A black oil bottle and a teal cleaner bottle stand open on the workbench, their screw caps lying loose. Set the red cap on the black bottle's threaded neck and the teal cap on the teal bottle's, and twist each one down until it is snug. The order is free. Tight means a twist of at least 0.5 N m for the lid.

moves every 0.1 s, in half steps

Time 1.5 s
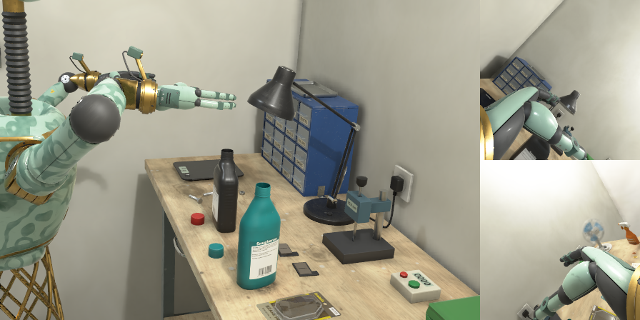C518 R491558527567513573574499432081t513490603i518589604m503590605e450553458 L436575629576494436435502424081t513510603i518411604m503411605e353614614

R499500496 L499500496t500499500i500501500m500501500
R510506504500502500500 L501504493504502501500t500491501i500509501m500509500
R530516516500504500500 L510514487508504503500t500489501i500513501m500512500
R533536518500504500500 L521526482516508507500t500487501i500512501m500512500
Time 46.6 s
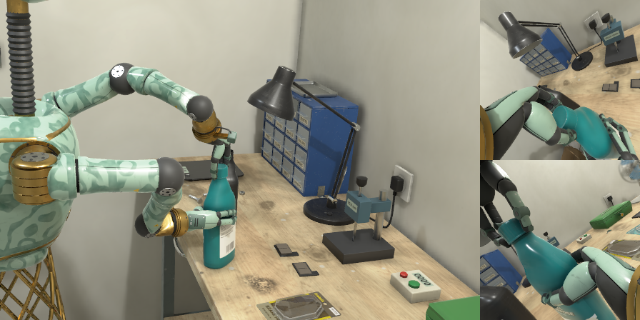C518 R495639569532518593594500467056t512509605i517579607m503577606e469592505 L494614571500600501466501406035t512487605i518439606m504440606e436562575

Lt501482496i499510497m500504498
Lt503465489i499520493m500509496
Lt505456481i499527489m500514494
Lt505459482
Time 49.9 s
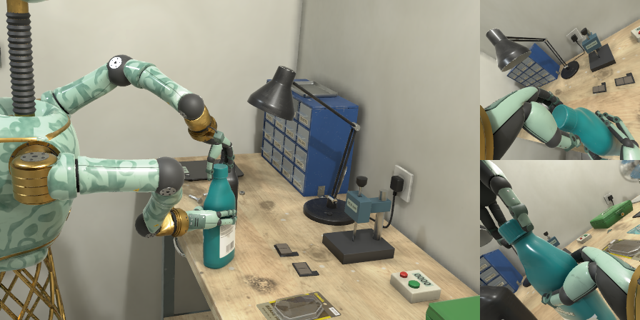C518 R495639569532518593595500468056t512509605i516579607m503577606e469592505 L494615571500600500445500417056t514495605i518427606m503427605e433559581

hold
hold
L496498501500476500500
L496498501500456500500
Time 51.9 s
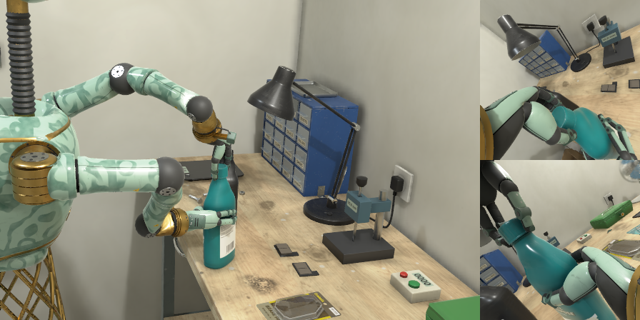C518 R495639569532518593595500468056t511509605i516579607m503577606e469592505 L495614571500600501464501407036t513487605i518438606m503439606e436562575

Lt500501500m500499500
Lt501482496i499510497m500505498
Lt503466490i499519494m500511496
Rt504524496m500485499 Lt503470491i499517494m500510497
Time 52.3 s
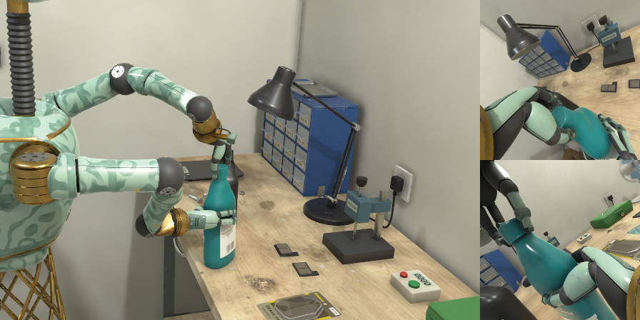C518 R495639569532518593595500468056t511509605i517579607m503577606e469592505 L495615571500600501464501407032t512484604i518440605m503440605e436562575

Lt503471491i499518494
Lt503470490i499520494m501510497
hold
L493500501500506500500t504469489i500521493m501511496
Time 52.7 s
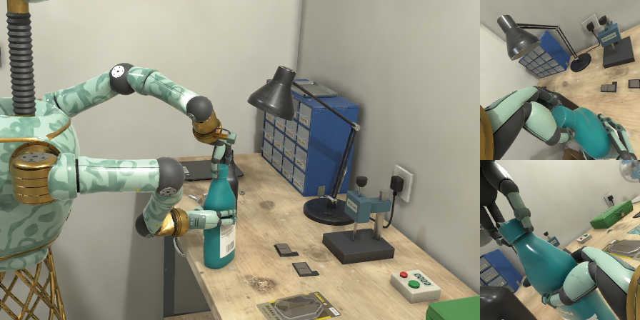C518 R495639569532518593595500468056t512509605i516579607m502577606e469592505 L495615571500600501463501407032t512484604i518439605m504440605e436562575

L493500501500516500500t503470490i500520493
L493500501500522500500
L493498501500524500500t502468489i498522493
L493498501500524500500t501464486i498524491m500512496
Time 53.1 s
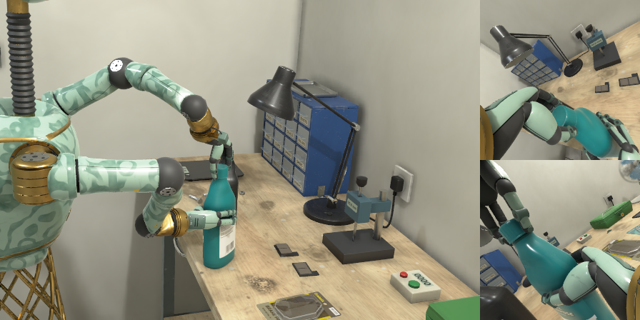C518 R495639569532518593594500467056t512509605i516579607m502577606e469592505 L494615571500600501449501414031t517484604i517439605m504441605e434560579

L493500501500524500500t500461483i499527490m500513496
L493500501500526500500t499459482i500529489
L494498500500526500500
L494500500500524500500m501512495
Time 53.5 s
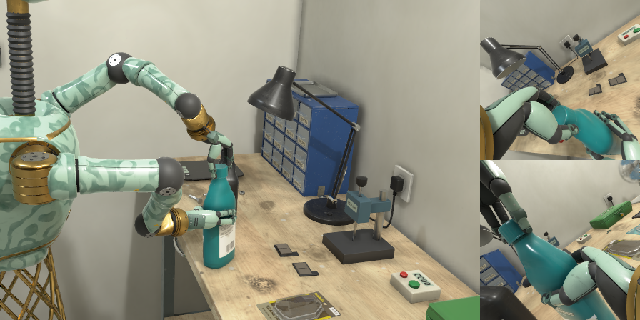C518 R495639569532518593594500467056t512509605i516579607m502577606e469592505 L494615571500600501434501425030t520483604i514439605m502442605e432558583

L494500500500524500500
L496500499500526500500t494461482i503530488
L496500499499526499500
L494498500499520499500t490461482
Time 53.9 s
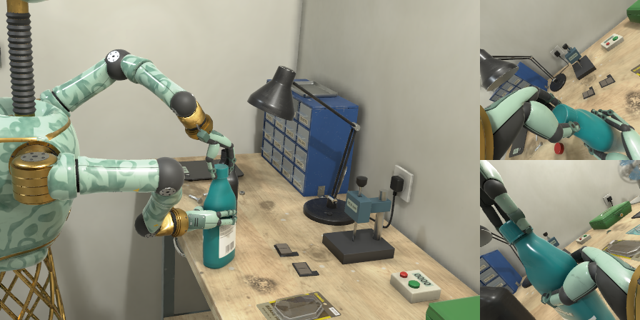C518 R495639569533518593594500466056t512509605i516579607m502577606e469592505 L494615571500600501422501437028t524482604i518439605m502444604e430557588

L494498500500510500500
Rt502524496 Lt487461482
L494500497500504500500
Lt486461481
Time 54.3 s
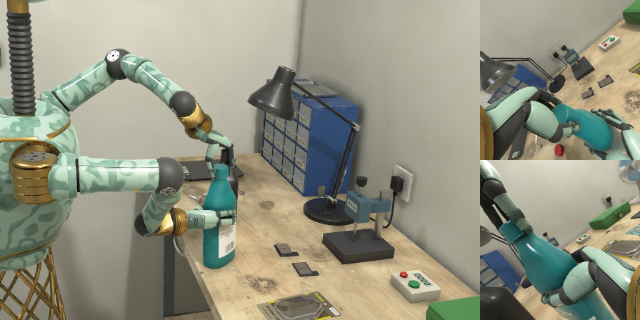C518 R495639569534518592594500466056t512509605i516579607m502577606e468592505 L494615571500600501421501439028t523482604i519439605m502444604e430557588

hold
Lt492478494i499516496m501506498
Lt501500500i500501500m500501500
Lt500501500i500499500m500499500
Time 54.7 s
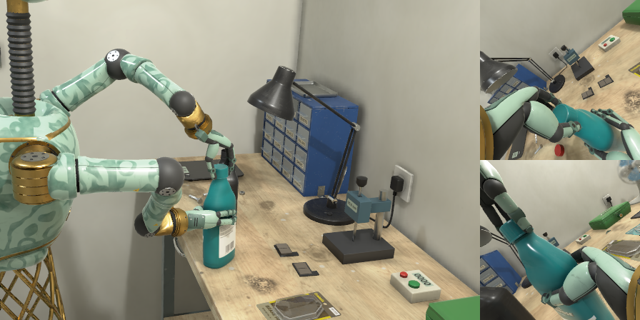C518 R495639569533518593594500466056t512509605i516579607m502577606e468592505 L494615571500600501421501439030t526483604i518437606m501444604e430557588

Lt499503500i500498500m500497500
Lt498503500i500497500m500495500
Lt495508500i500493500m500491500
Rt501524496i501493501 Lt492512500i500487499m501484500
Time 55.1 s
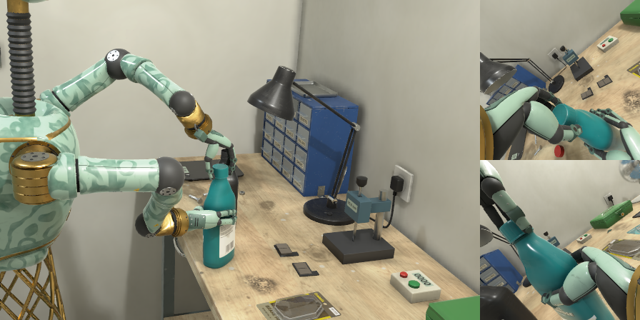C518 R495639570532518593595500467056t512509605i516579607m502577606e469592505 L494615571500600501420501440042t522489604i519432606m501436605e430557589

Lt492509500i499491499m502488500
Lt493504501i499497500m502493501
Lt495501500
Li500502500
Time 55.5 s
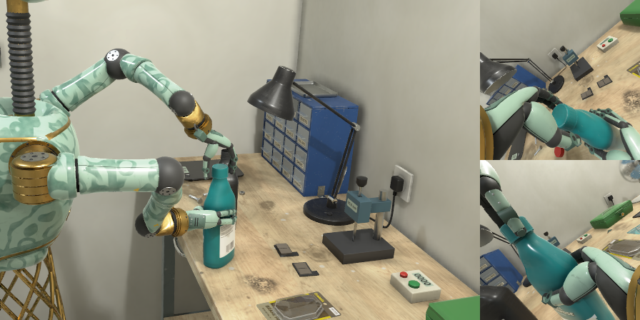C518 R495639569532518593595500468056t511510605i517578607m502577606e469592505 L494615571500600501420501440057t515495605i518426605m503426605e430557589

Lt498499500
hold
hold
hold
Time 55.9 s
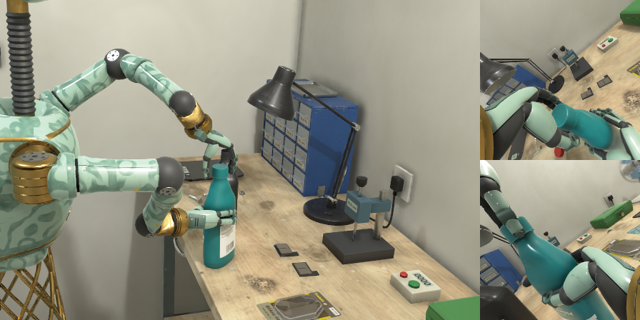C518 R495639569532518593595500468056t511510605i517578607m502577606e469592505 L494615571500600501420501440055t513494605i518427605m503426606e430557589

L496498499
L497498497
hold
hold
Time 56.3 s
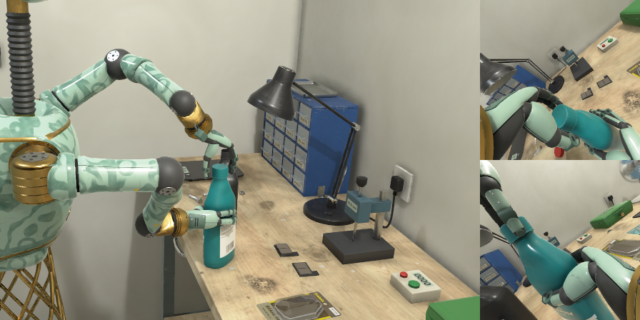C518 R495639569532518593595500468056t511510605i517578607m502577607e469592505 L494614571500600501420501440055t513494605i518427605m503426606e430557588

hold
L494476500
L494452503
L496444516
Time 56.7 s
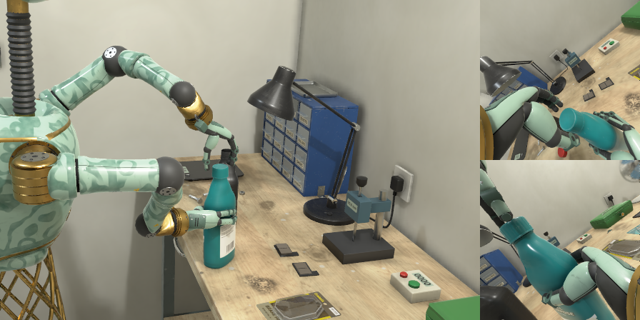C518 R495639569532518593595500468056t511510605i517578607m502577607e469592505 L494608571500600501420501440055t513494605i518427605m503426606e428555589

R497496497 L497446534500502500500
R500484494500502500500 L499472564500504500500
R504472490500504500500t502523496m502484498 L501500589500506500500
R517474480501512501500 L501514600500506500500
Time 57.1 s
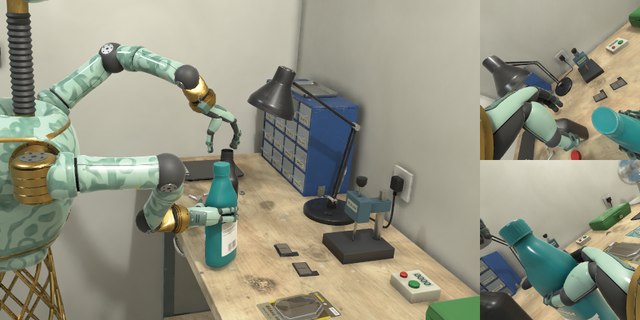C518 R496636568533518593594501466056t509510605i517578607m502577607e469590503 L495603584500600500418500442055t513494605i518427605m503426606e424555597

R528484466501522501500t506523496 L501516600500506500500
R538490453501530501500 L501516598501506499500
R545492446501532504500 L501514595501506499500
R549492442501532504500 L500512588503506500500
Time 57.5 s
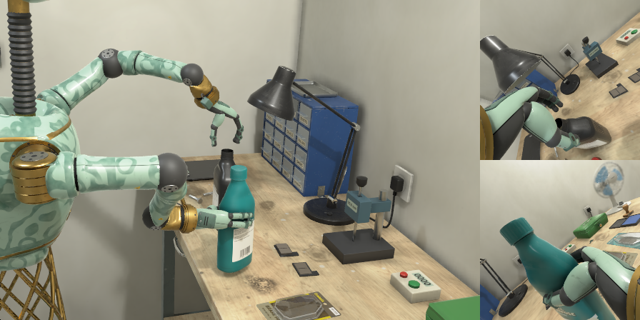C518 R506635558553519583584504445056t510510605i517578607m502577607e470589500 L497607610500600500415500447055t513494605i518427605m503426606e420560608

R548494443500532503500 L500510576503504500500
R541496450500530503500 L500508557501504499500
R534498460501526501500 L497506537
R523502472501518501500t507523496i500494501 L494502517
